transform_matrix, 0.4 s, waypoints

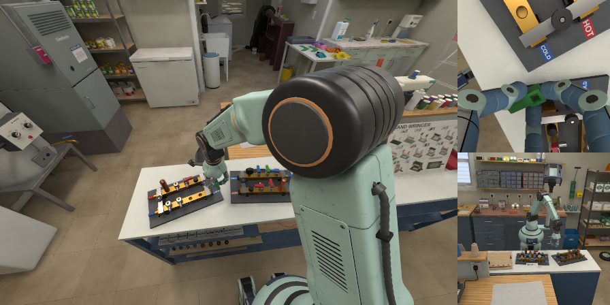R 412 217 145, 0 -1 -100, 72 -69 1, 17, tips 0 -16 146, 14 8 146, -15 8 147. Base. Head -6 47. Camera 51 202 715, 68 -7 -73, -11 -99 0
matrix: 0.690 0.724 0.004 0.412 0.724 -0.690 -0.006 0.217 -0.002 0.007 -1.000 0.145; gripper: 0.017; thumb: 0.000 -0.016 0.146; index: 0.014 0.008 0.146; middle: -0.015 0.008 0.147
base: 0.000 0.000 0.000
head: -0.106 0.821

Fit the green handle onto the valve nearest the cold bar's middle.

matrix: 0.680 0.733 0.008 0.395 0.733 -0.680 0.003 0.329 0.007 0.003 -1.000 0.147; gripper: 0.002; thumb: 0.000 -0.011 0.144; index: 0.009 0.004 0.144; middle: -0.008 0.004 0.144
head: -0.108 0.821
